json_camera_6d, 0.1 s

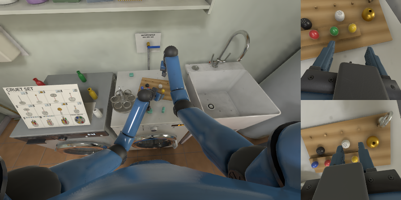R 117 -191 837, 2 31 95, 99 16 -7, 33. L 54 -44 805, 38 -10 92, 85 43 -30, 69. Base. Camera 729, 0 -56 -83
{"right": {"position": [0.117, -0.191, 0.837], "rotation": [0.171, -0.936, 0.307, 0.985, 0.157, -0.072], "gripper": 0.033}, "left": {"position": [0.054, -0.044, 0.805], "rotation": [0.370, -0.895, -0.249, 0.849, 0.434, -0.302], "gripper": 0.069}, "base": [0.000, 0.000, 0.000]}

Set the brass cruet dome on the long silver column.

{"right": {"position": [0.171, -0.207, 0.843], "rotation": [0.281, -0.898, 0.340, 0.959, 0.245, -0.145], "gripper": 0.033}, "left": {"position": [0.098, -0.075, 0.830], "rotation": [0.401, -0.876, -0.267, 0.820, 0.473, -0.322], "gripper": 0.069}, "base": [0.000, 0.000, 0.000]}
